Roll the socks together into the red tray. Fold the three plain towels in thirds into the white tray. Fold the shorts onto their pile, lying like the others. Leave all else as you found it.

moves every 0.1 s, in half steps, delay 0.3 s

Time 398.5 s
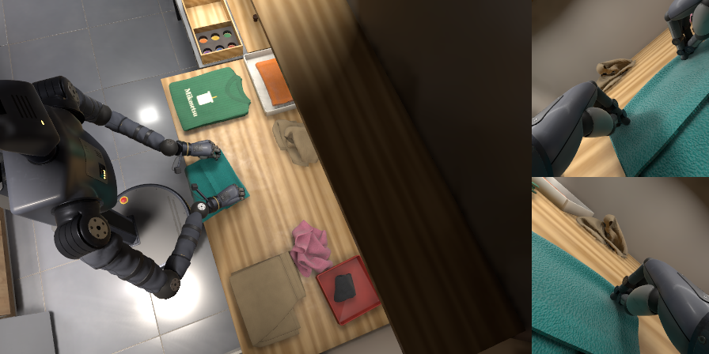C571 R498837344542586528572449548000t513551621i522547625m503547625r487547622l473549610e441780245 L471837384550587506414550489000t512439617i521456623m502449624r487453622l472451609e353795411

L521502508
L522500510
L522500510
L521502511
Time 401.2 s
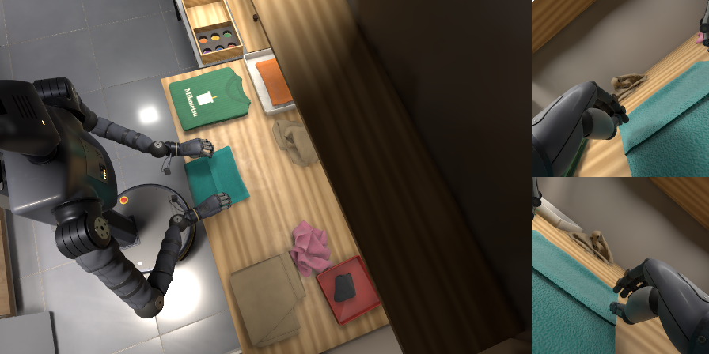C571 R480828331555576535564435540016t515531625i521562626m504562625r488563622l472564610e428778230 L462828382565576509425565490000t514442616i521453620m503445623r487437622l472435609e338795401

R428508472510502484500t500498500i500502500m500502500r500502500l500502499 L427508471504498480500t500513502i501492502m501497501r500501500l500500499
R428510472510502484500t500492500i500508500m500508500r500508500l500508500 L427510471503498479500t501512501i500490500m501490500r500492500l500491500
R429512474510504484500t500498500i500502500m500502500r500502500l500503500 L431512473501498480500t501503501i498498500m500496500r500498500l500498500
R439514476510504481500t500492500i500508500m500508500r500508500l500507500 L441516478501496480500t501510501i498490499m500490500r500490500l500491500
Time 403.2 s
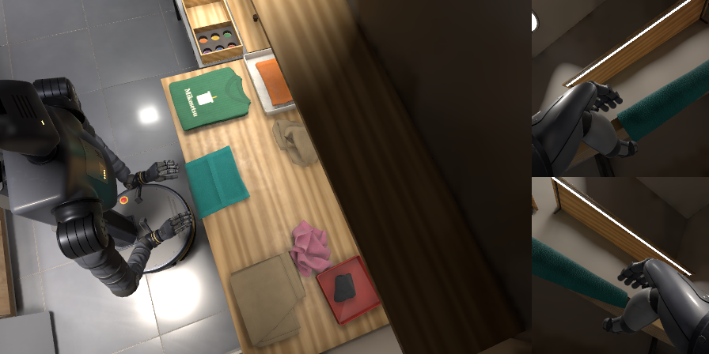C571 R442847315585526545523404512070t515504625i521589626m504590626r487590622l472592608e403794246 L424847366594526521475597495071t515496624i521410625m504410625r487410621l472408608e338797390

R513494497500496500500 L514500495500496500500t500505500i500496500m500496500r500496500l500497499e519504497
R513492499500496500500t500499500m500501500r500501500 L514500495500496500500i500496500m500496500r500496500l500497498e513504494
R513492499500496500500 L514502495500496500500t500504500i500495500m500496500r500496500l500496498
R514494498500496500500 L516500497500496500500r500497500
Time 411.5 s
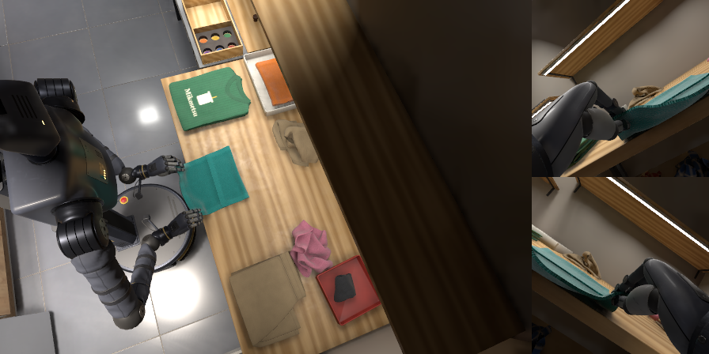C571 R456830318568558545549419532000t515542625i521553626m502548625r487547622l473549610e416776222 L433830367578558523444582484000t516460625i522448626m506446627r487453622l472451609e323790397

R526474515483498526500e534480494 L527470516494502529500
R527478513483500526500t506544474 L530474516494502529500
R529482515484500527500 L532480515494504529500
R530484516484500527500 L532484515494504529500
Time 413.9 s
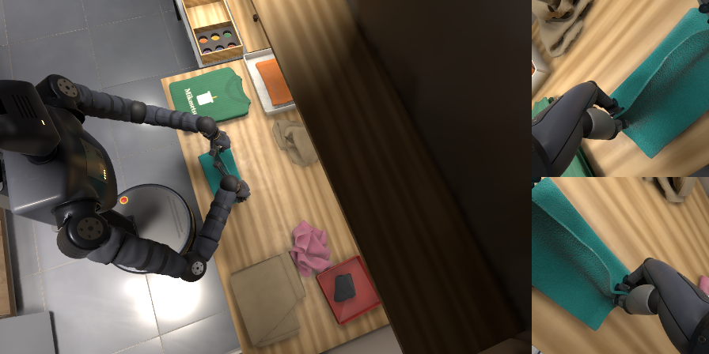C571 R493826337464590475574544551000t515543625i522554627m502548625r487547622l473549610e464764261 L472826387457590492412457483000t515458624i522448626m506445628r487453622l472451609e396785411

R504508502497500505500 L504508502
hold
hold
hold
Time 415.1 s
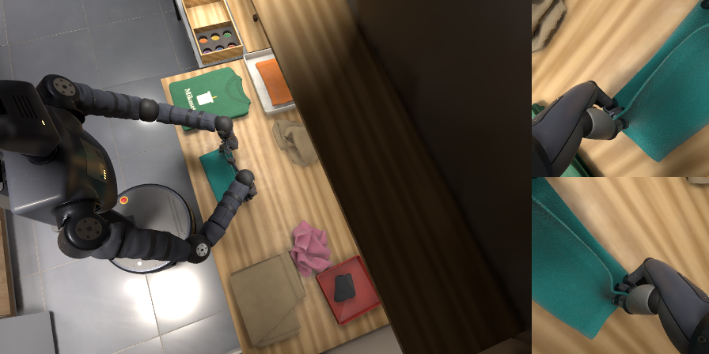C571 R497832339452582468568557545000t515543625i522555627m502548625r487547622l473549610e466764273 L477831390444582490419443486000t515458624i522448626m506445628r487453622l472451609e406779409

Rt499492499i498502498m500508500r500508500l500507500 Lt500506500i498496499m499499498r500492500l500494500
Rt499491500m500508501l500505500 Lt501506500i498497498l500495499
Rt499494500m500506501 Lm500499500
Rt500499501m500501501 L500500500t500501501i500500499l500498500
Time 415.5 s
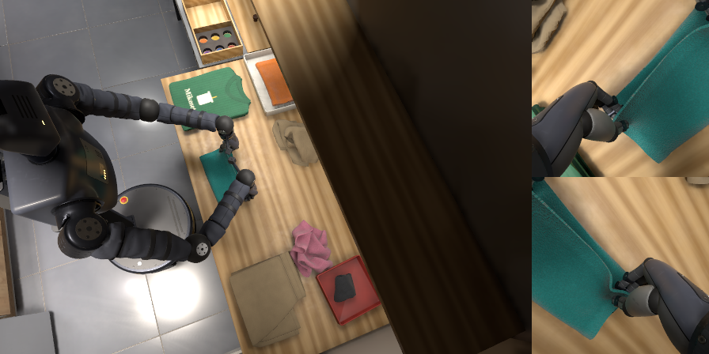C571 R498832339452582468568557545000t516542624i522558626m504552624r487554622l473556610e466764274 L478831390444582490419443486001t514460624i522444626m504444626r487445622l472444610e407779409

Rt500499500i500502500m500501500r500503500l500503500 Lt500502501i501498501m500497500r500497500l500497500
Rt500499500 Lt500501500
Rt500496500i500504500m500503500r500504500l500505500 L500498500t500504500i500496501m500495500r500495500l500495500
R500498500m500503500r500503500
L501498502m500498500
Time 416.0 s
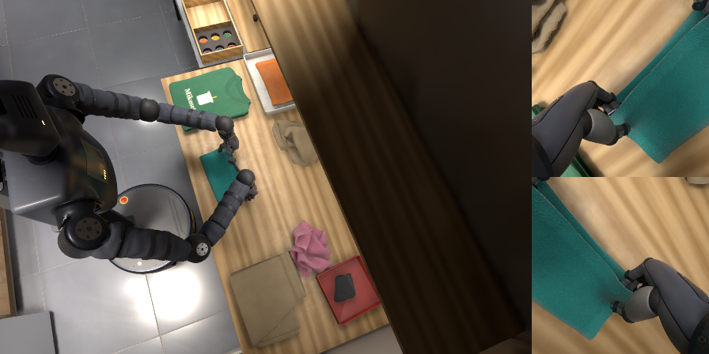C571 R498832339452582468568557545008t515535624i521558625m504559626r487558622l472560610e466764274 L478831390444582490419443486008t515465625i521442625m504442625r487442622l472440609e407779409

hold
Rt500497500i500503500m500503500r500503500l500502500 Lt500503500i500497500m500497500r500497500l500497500
R501498502
Rt500498500 Lm500498500r500498500l500498500
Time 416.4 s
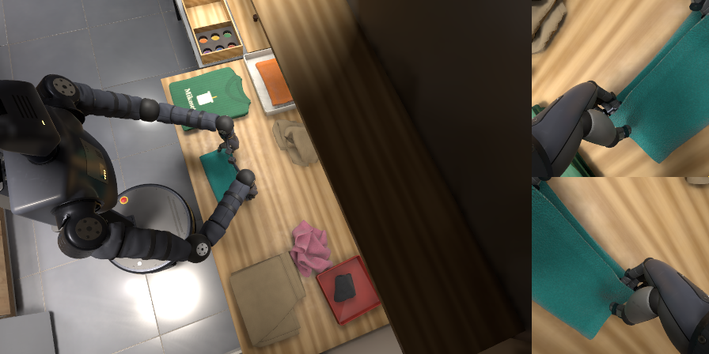C571 R498832339452582468568557545015t515532624i521561625m504562625r487562622l472565610e466763274 L478831390444582490419443486015t515468625i521438626m504438625r487437622l472435609e407778409

L500498500
Rt500497500i500503500m500503500r500503500l500503500 Lt500503500i500497500m500497500r500498500l500497500
hold
Lm500498500r500498500l500498500
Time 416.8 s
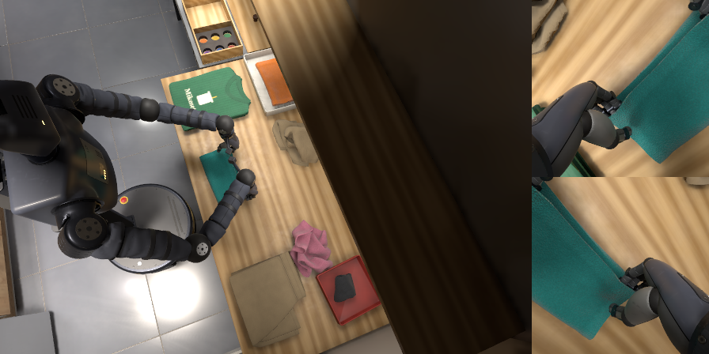C571 R498831339452582468568557545020t515529624i521564625m504564625r487565622l473567610e466763274 L478831390444582490419443486020t515471625i521435626m504435625r487435622l472433609e407778409

R500498500
hold
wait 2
R508500503i500501500m500501500l500501500 L508498503r500499500
R518498505t500498500i500502500m500502500r500502500l500502500 L518496505t500502500i500498500m500498500r500498500l500498500
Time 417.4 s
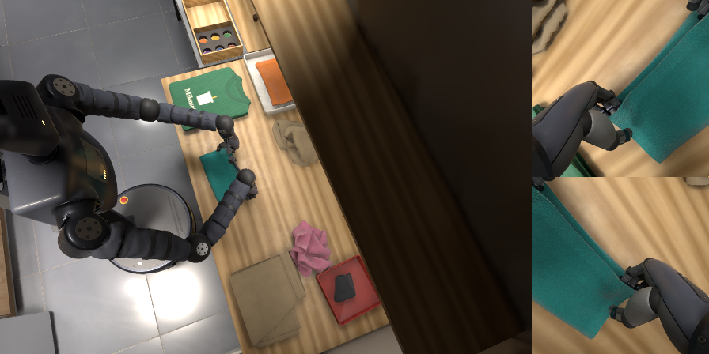C571 R498831339452582468568557545026t515526624i521567625m504567625r487568622l473569610e466763274 L478831390444582490419443486026t515474625i521432626m504433625r487432622l472430609e407778409

R528494510 L526492509
R533488514t500496500i500504500m500504500r500504500l500504500 L533490514502500499500t500503500i500497500m500497500r500497500l500497500
R537480515505500490500m500504500 L539482517504500489500t500503500m500497500l500497500
R536474514513500481500t500497500i500503500m500504500r500503500l500504500 L536474514504500478500i500498500m500497500r500497500l500497500
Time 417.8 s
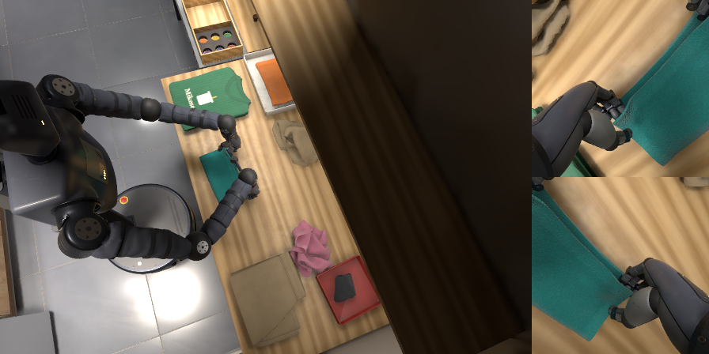C571 R500831340452582468568557545027t515526624i521568625m504568625r487569622l473570610e467763276 L480830391444582490419443486027t515474625i521432626m504432625r487431622l472430609e409777408

R518474505516500476500 L517472507505500472500t500503500i500498500l500497500
R496476498516500476500t500497500i500502500m500502500r500502500l500502500 L495476497505500472500t501503500i500497500m500498500r500497500
R481480493516500476500 L479480492505500472500m500498500l500498500
R474482491516500476500t501497500i500502500m500502500r500502500l500502500 L473482487503500470500t500503500i500497500m500497500r500498500l500498500
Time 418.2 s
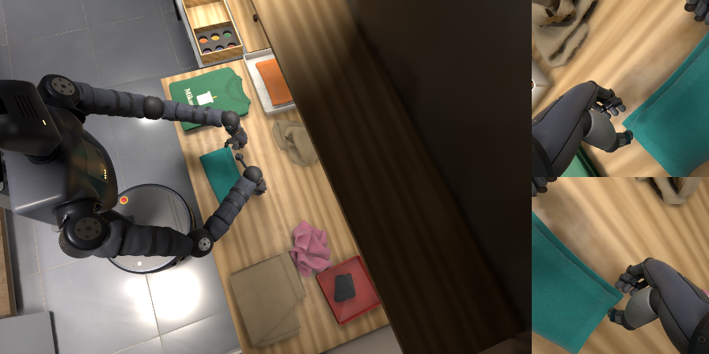C571 R508827344460587473573549548035t515522624i521572625m504573625r487573622l473575610e468761278 L488826394453588492414452485034t514478625i521429626m504428625r487428622l472426609e412774409

R469486492516500476500 L468486485503498470500t500502500
R467490492516498476500i500502500m500502500r500502500l500502500e480506441 L466492482503498473500t500502500m500498500r500498500l500498500
R462500490516498478500t500499500 L463500482503502476500
R460510487514496483500t500499500i500502500 L463508482503504476500t500501500i500499500
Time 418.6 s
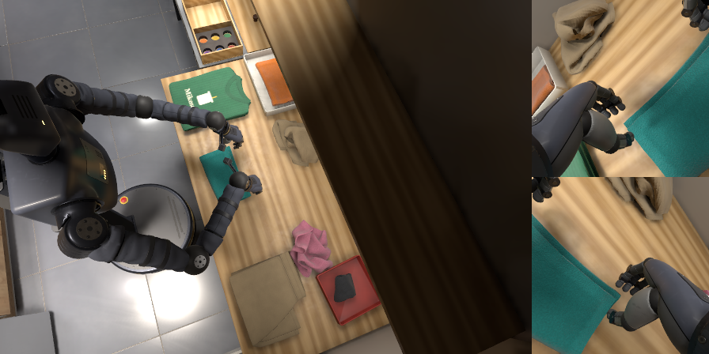C571 R505823343477596484580528553040t515519624i521574625m504575625r487575622l473577610e466763265 L485822392473596496405473483041t515481625i521425626m504425625r487425622l472423609e401781413

R458518489512496484500r500501500 L463518482504504478500t500501500l500499500
R461522492511496482500t500499500 L463524482503504482500
R468522494509498486500 L470522487501504486500
R476516494506498492500 L479516492501502489500
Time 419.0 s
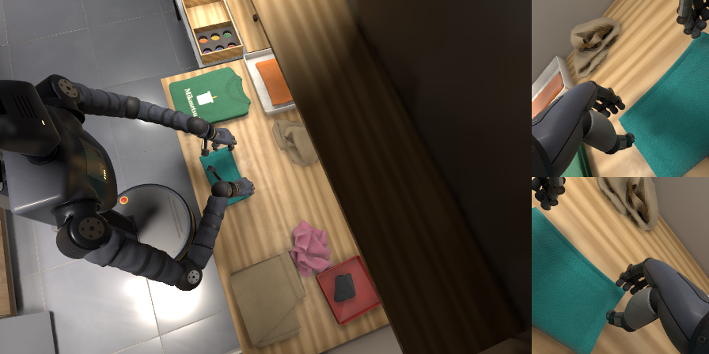C571 R497823341492600495582509557043t515518624i521576625m504576625r487576622l473578610e461765252 L478823388492600499402492484043t515482625i521424626m504424625r487423622l472422609e387787416

R489510496 L490510495
L497504497
hold
hold
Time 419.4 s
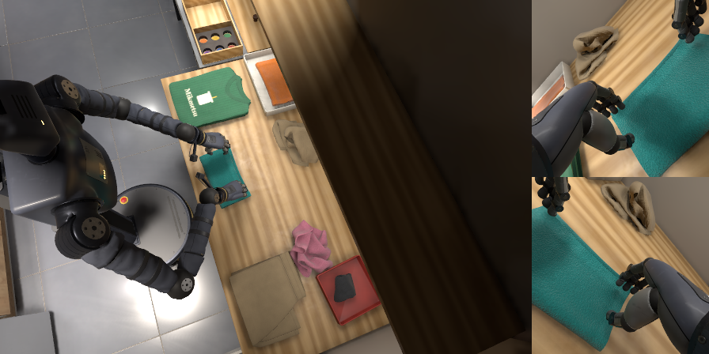C571 R491827339501600501581499559044t515517624i521577625m504576625r487577622l473578610e455769246 L473827386502600500401502485044t515483625i521424626m504424625r487423622l472421609e376791416

R500504500 L500506500
R500510500 L499512498
R498520501 L497520497
R498526501 L497526497
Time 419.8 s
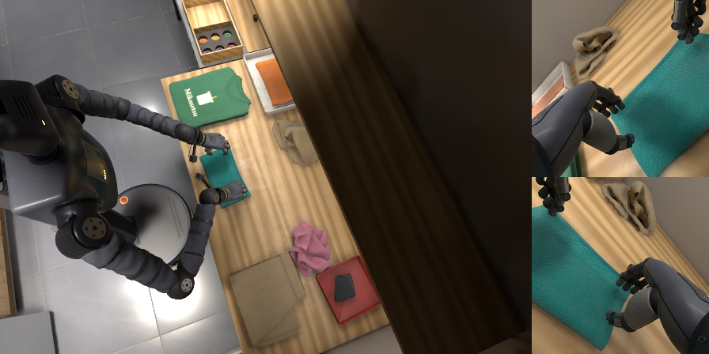C571 R492828339501600501581499559044t515517624i521577625m504576625r487577622l473578610e454769246 L473827386502600500401502485044t515483625i521424626m504424625r487423622l472421609e375791416

R500530503 L496528495
R500528500 L496528495e494500500
R500522500 L497522497
R500516500 L498516501
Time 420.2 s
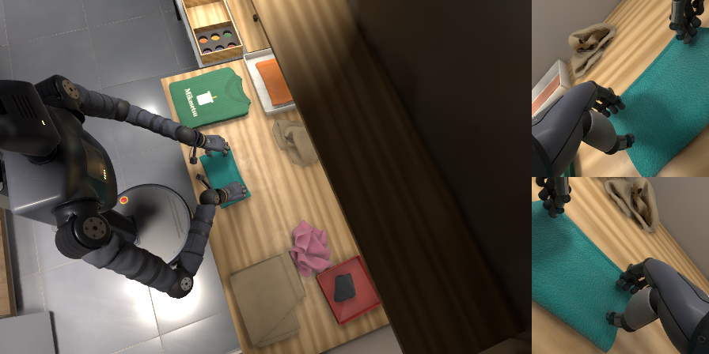C571 R491832340501600501581499559044t515517624i521577625m504576625r487577622l473578610e453770247 L472832385502600500401502485044t515483625i521424626m504424625r487423622l472421609e374791415

L499508498
Li500500499
Ri500500501m500501501
L500504500
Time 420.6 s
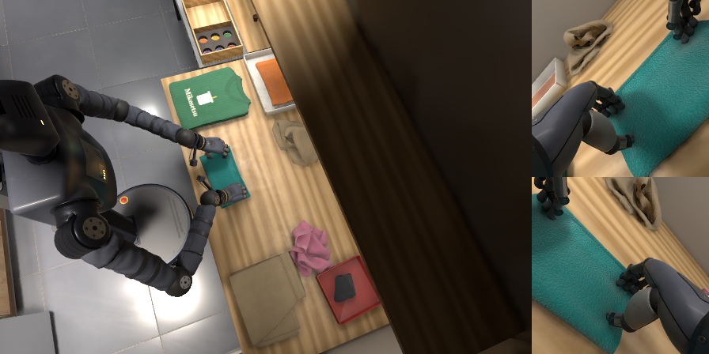C571 R492836340501600501581498559044t515517624i521577625m504576625r487577622l473578610e452772248 L472835385502600501401502485044t515482624i521423626m504424625r487423622l472421609e373792415

R497508500
R493508498 L496504498t501501500m501499500
R488510495 L489504496
R478510493m501501500 L482504495
R470508489498502501500t501499501 L475504493t500502500
R464508486t501498501i500499499 L471504491500502500500t500503500
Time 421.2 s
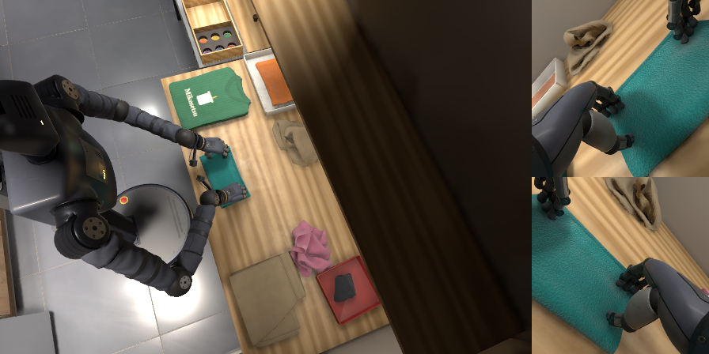C571 R491835340502600501581498559044t515517624i521577626m504576625r487577622l473578610e452772248 L472835384502600501401502485044t515482624i521423625m504423625r487423622l472421609e373792415

R461510486t501497501e488502484 L468504491i500501501m500501500
R461510486500502503500i500498499 L468504491
R461508486t501495500 L467504489m499501500
R461508486498502501500m500499500 L467504489500502503500t500503500
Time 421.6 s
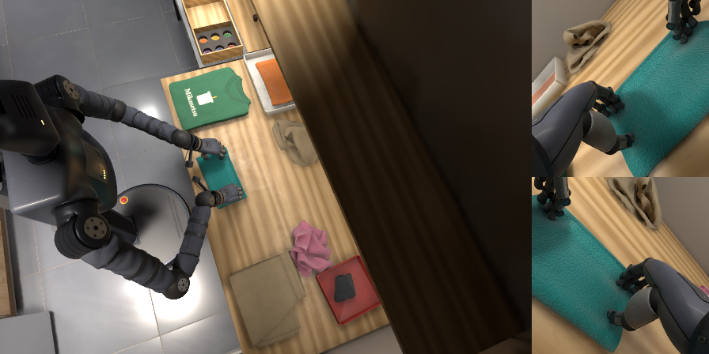C571 R487835338502600501581498558043t515520624i521578626m504578625r487577622l473578610e450773245 L467835383502600500401503486044t515482624i521423625m505423625r487423622l472421609e369792415

R460508485498502501500t501495500r501500499 L467504489
R460508485498502501500t501495500i500498500 L468504491
R461508486t500495501 L467504489i500501499
R461508486498502501500 L467504489500502500500
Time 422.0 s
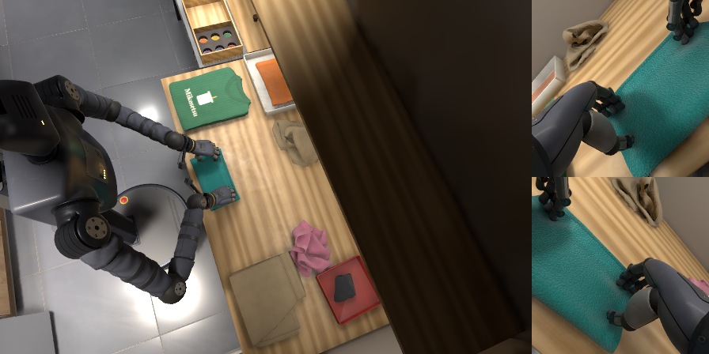C571 R479836336502600501582498557043t515519624i521577625m504577625r487577622l473578610e447773242 L461835381502600500401502487044t515483624i521423626m504423625r487423622l472421609e364793415

R461508486i500498501r499500501 L467504489
R461508486500502503500 L468504491t501502501
R461508486500502503500t501496500 L468504491
R463508485498502501500i501499500m499500501e487502488 L471504491501502502500
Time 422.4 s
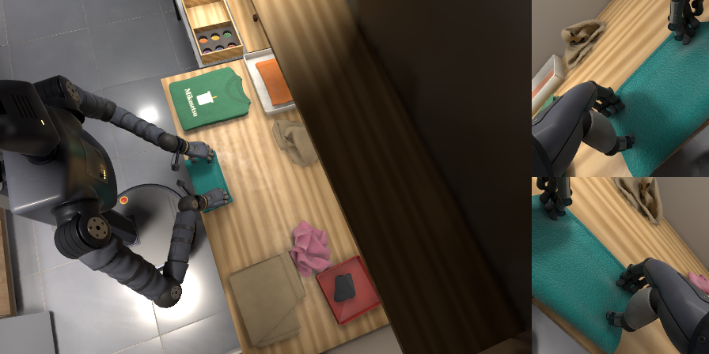C571 R472835333502600501583498556044t515517625i521576625m504577625r488577621l473578610e443774239 L454835378502600500401502488045t515483624i521424625m504423625r487423622l472421609e359793415

R467508486498502501500e489500491 L474504491
R475508490 L478504493m501500500
R481508493 L483504496t501502500
R488508495i500499499 L490504498
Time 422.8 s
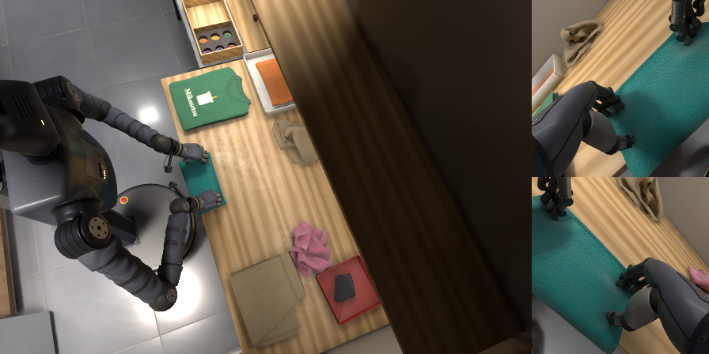C571 R465835331501600501583498555044t515517625i521576626m504577625r487577622l473578610e440775236 L449835376502600500401502488044t515483625i521424625m504424625r487423622l472421609e353793415

R493508495
hold
Li500501501m500500501
Rm500500499 Lt500501500
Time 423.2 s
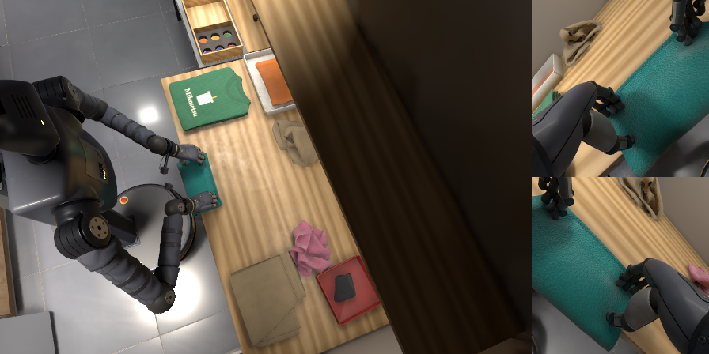C571 R461835330502600501584498555045t515516624i521576626m504576626r487577622l473578610e439775235 L445835375502600501401502489045t515483625i521424625m505424625r487423622l472421609e351793415

R499502498500502500500i499500500l500501500 L498498501499498498500i500500501m499499500r500499500
R500492500502504496500 L500488500500496494500e495498504
R500480503505506490500m501501500 L500478500501494489500t500502500i500499500l500499500e489500499
R501470504508508485500i500501501m501502501 L499468498503492482500i500499499m500499500e479502492
R497472503513508481500t500501500m500502501r500501500l500501500 L493472498504492478500t500501500i500499499r500499500
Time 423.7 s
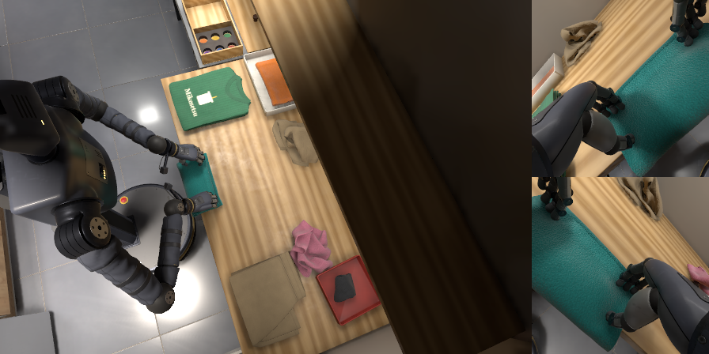C571 R461835330502600502584497554045t515516624i521576625m504576625r487577622l473579610e439775235 L445835375503600500401503488045t515484624i521424626m504423625r487423622l472421609e350793415

R489484496516504476500 L488484495505494472500t500499500
R478494490516502473500i500501500 L476494491505498469500i500499500l500499500
R467498486515500471500 L465498488505500469500
R460498485515500471500r500501500l500501500e455502476 L458500486505500469500t500501500i500499500m500499500r500499500
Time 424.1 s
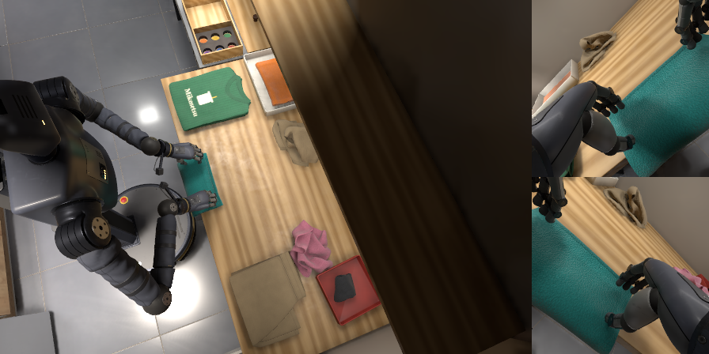C571 R461830331514599509586483549048t515514625i521577626m504578626r487578622l473580610e436777234 L445829375517598504403518483047t515485624i521423625m504422625r487422622l472420609e346793414

R456500483515500471500e456500477 L454500484505500469500t500501500
R454502481516500473500i500501500m500501500 L454502484505500469500i500499500l500499500
R454502481515500474500 L456502483505500469500e437478473
R461502483515500471500t500499500r500501500l499501500 L461504483505500469500t500501500i500499500m500499500r500499500e453482480
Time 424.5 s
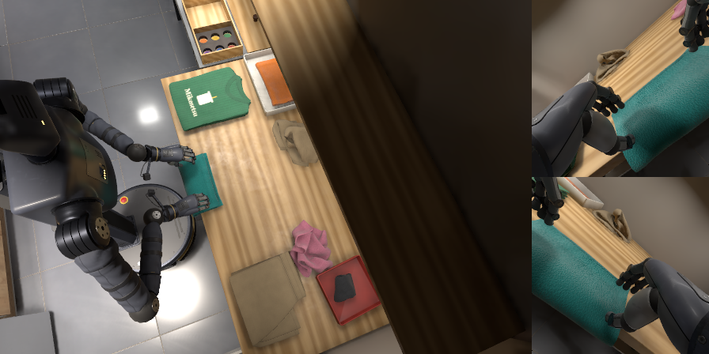C571 R454829328534592520580460545048t515515625i521578626m504578626r487578622l473581610e426778228 L438828372539592507410540484048t515485624i521422625m504422625r487421622l472419609e331790410

R470504489515500471500 L468506488506500468500
R476510491515500471500i500501500m500501500 L476512491505500469500l500499500
R481520493516500473500 L482520495505500469500
R483530493516500473500r501501500l500501500 L486530496505500469500t500501500i500499500m500499500r500499500
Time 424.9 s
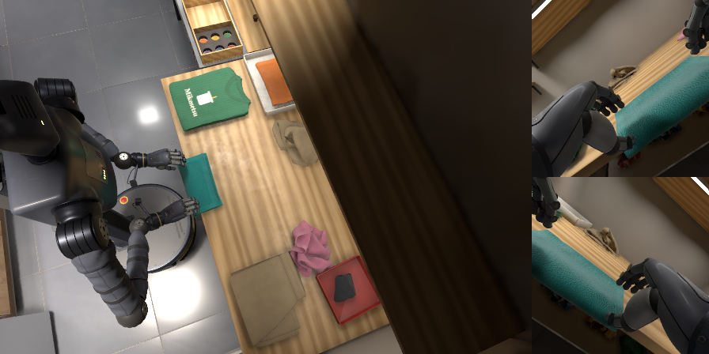C571 R446829324552580530570440540049t515514625i521579626m504579626r487579622l473581610e417778225 L430829369559580511421560486049t515485624i521421625m504421625r487421622l472419609e318786404

R486538493513500473500 L486538496505500469500
R488540495513500473500r500501500 L489540496505500469500
R490536498516500473500 L492536497505500469500
R501528502513500478500 L501528502505500475500
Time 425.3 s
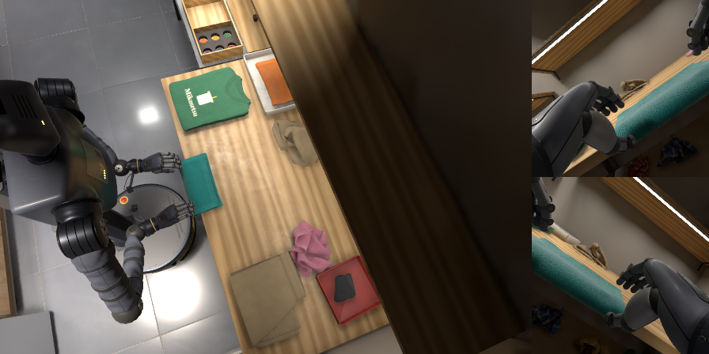C571 R442833323567564538556423532051t515514625i521580626m504580626r488580622l472582610e412781227 L426833367576564514437577489051t515486624i521420625m504420625r487420622l472418609e318786405

R517518507507500486500 L517518507502500485500
R532512512503500492500 L532510512501500492500
R544508517502500496500 L546508519500500494500
R547506517503500497500 L547504520502500496500
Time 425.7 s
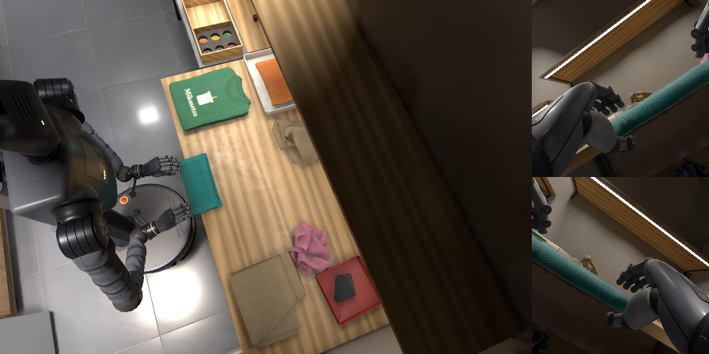C571 R441839323576548544542412524051t515514625i521580626m504580626r487581622l472583610e409787235 L425839367586548516453588492051t515486624i521420625m504420625r487419622l472418609e327790404

R539502514 L537502515500500497500
R524500509 L524502509
R510500505
R501500502499500498500
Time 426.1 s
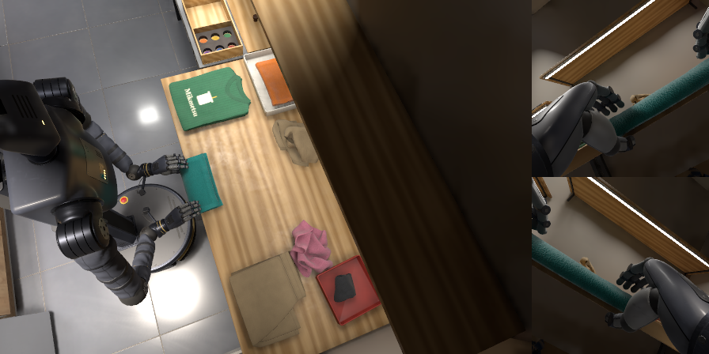C571 R451841326578543545537410521051t515514625i521580626m504580626r487581622l472583610e412790240 L435840371589542516458591493051t515486624i521420625m504420625r487419622l472418609e334793404

hold
R500500500500500500500
R499500498t500504500i500498500m500499500r500497500l500497500 Lt500496500i500502500m500501500r500506500l501506500
Rt500513498i500493499m500496499 L498498501t501484498i500508499m500504499
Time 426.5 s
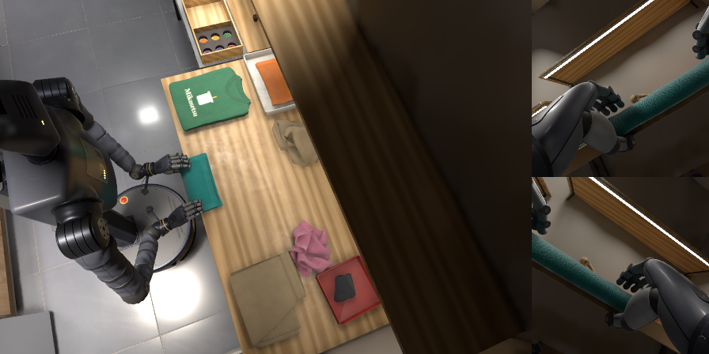C571 R453841327578543545537410521051t515514625i521580626m504580626r487581622l472583610e413790241 L437841372589542516458591493051t515486624i521420625m504420625r487419622l472418609e336794404

Rt500502500i500499500m500499500r500495500l500495500 L497498500t500495500i500505500m500505500r500504500l500504500
R497498500t501514498i500492499m500494499r500493500l500493500 L497498500t500493499i500504500r500504500l500503500
Rt500500501i500497500m500497500r500497500l500499500 L499498498t501485497i500509499m500506499r500505500l500504500
R499498498m500495500r500497500l500498500 L499498498t500500501i500501500m500501500
R499498498t499498500i500497500m500496500r500496500l500497500 L496498498t501492498i500506499m500504499r500504500l500504500
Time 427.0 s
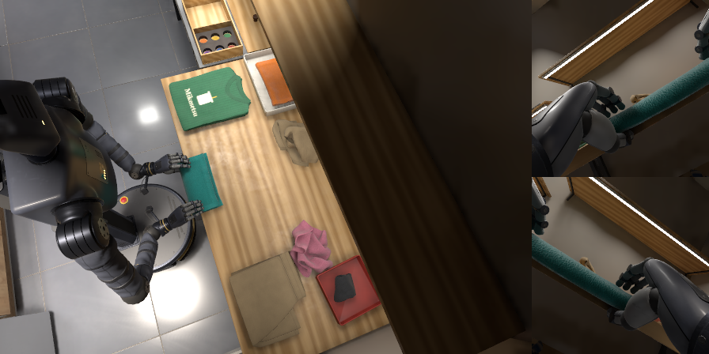C571 R453841327578543545537410521039t515522624i521575625m504577625r487577622l472579610e413790241 L437840372589542516458591493037t515477624i521426625m504423625r487425622l473423609e336794404

R496498498t499501500m500495500 Lt502479492i499513497m500508498r500504500l500505500
Rt500504500i500496500m500495500r500495500l500496500 Lt504463483i499521494m501513497
R497498500i500496500m500496500l500496500 L499498498i499518494m501511497r500504500l500504500
Rt501516496i500492498m500496499r500495500l500494500 Lt503478489i500517494m500508498r500504500l500504500
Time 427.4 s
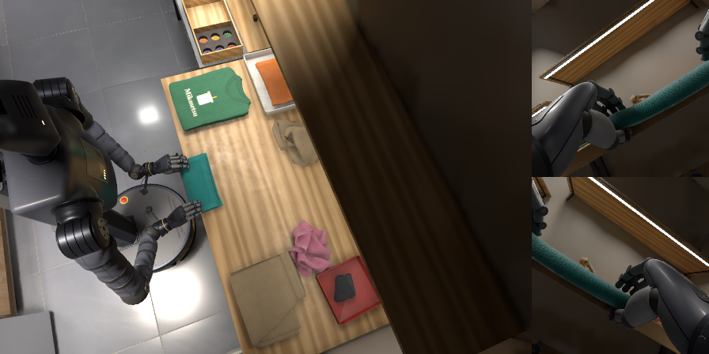C571 R452840327578543545537410521034t515523624i521572625m504572625r487572622l472575610e413790240 L436840371589542516458591492028t516471624i521430625m504427625r487430622l473427609e335794404

R499500498t503531488i500483495m500492497r500495500l500494500 L497502500t502481490m500508498r500505500l500505500
Rt505539481i499479492m500488496r500495500l500495500 Lt501487494i500514496m500506499r500504500
R497502500t504527485l500496499 L497502500t500494498i499511498m500505500r500504500l500503500
Rt503524487i499481493m501490497r500496499l500497499 Lt499496499i499509498m500504499l500502500
